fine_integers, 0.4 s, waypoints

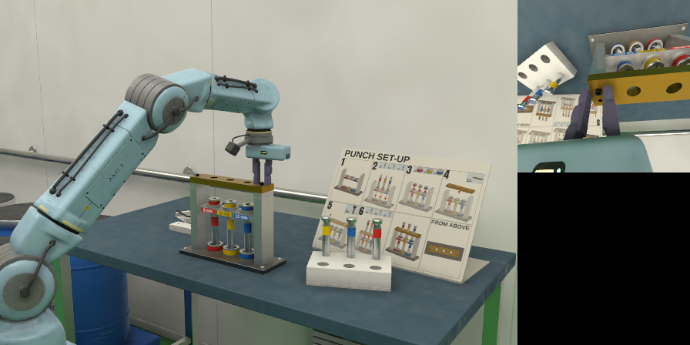R 649 -98 226, 0 0 -100, -11 99 0, 18. Base. Camera -463 -901 497, 80 58 -18, 59 -81 0
64865,-9767,22587,1709,-31351,7,1846,0,0,0

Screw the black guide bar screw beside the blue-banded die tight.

64257,-10061,22559,14454,-27859,26,1845,6,-2,0
